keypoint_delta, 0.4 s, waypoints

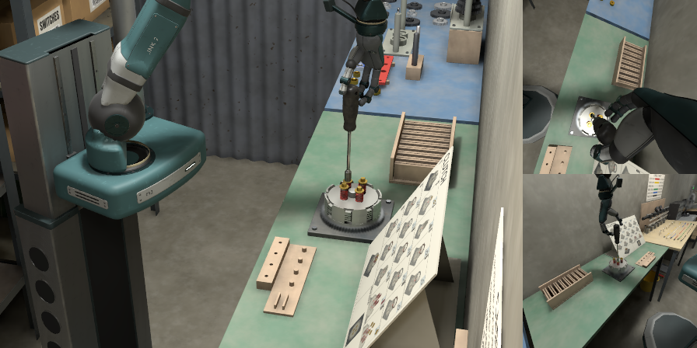R 175 740 1604, -42 80 -43, 55 60 57, 54, tips 15 12 124, 24 81 125, 6 81 125. Base. Camera 1041, -1 50 86, 100 2 0

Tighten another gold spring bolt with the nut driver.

R438500520667503448571498473t500500500i500500500m500499500 B500500500
